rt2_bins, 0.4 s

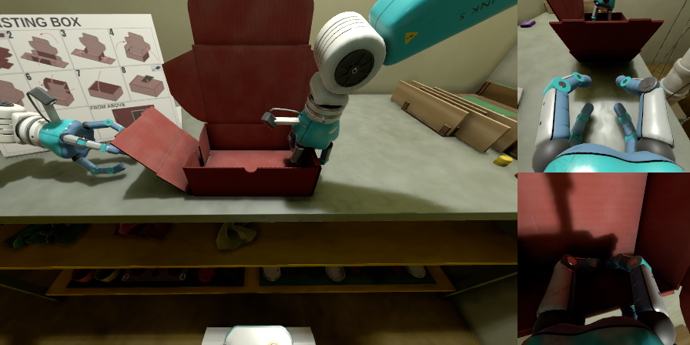R 472 -103 24, 26 2 -97, 68 -72 16, 12, tips 0 -13 120, 14 0 120, 0 12 120, -13 0 120. L 462 293 49, -2 -95 -32, -72 -21 66, 50, tips 0 32 123, 32 0 123, 0 -32 123, -32 0 123. Base. Head 0 43. Camera 159 0 270, 73 0 -68, 0 -100 0

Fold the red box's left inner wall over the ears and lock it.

0 128 128 128 128 128 128 255 128 128 128 128 128 128 128 128 128 128 128 128 128 115 133 119 130 128 144 128 131 128 131 128 128 128 125 128 125 128 128 128 128 128 128 128
